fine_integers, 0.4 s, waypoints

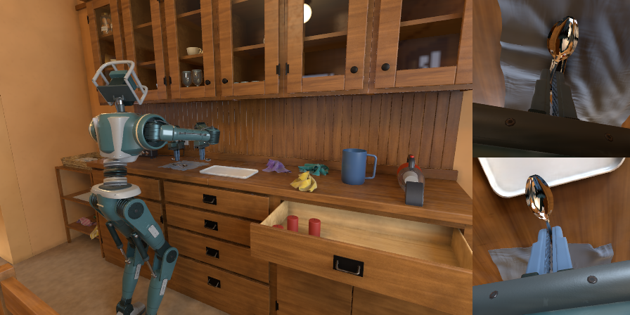R 501 -126 260, 0 0 -100, -100 -8 0, 5. L 465 81 240, 0 0 -100, 100 -8 0, 5. Base. Camera -770 -1289 599, 80 56 -20, 57 -82 -3
50141,-12599,26022,-23040,21296,29,514,46535,8115,24029,23049,21322,-23,526,0,0,0

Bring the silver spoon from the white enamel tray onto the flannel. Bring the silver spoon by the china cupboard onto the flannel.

50132,-12642,26035,-23025,21312,29,492,46494,7617,22480,22543,21852,-18,531,31,-74,0
